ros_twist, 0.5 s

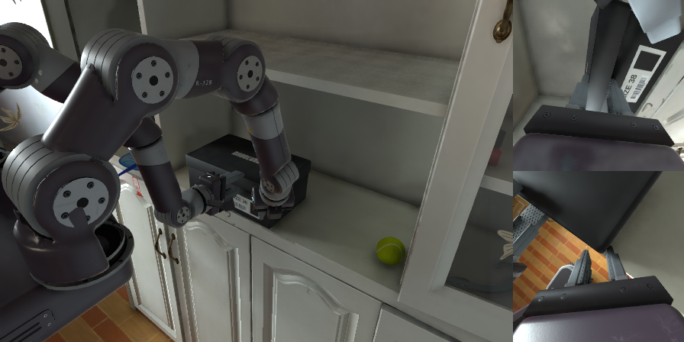R 542 -150 66, 38 39 -84, 71 -70 0, 30. L 544 -43 118, 99 0 -15, -15 -1 -99, 35. Camera -90 -604 644, 68 53 -50, 62 -79 0

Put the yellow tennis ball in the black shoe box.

right_twist: {linear: {x: -0.022, y: -0.071, z: 0.049}, angular: {x: 0.00, y: 0.00, z: 0.00}}
right_gripper: {position: 0.070}
left_twist: {linear: {x: 0.001, y: -0.001, z: 0.057}, angular: {x: 0.00, y: 0.00, z: 0.00}}
left_gripper: {position: 0.025}
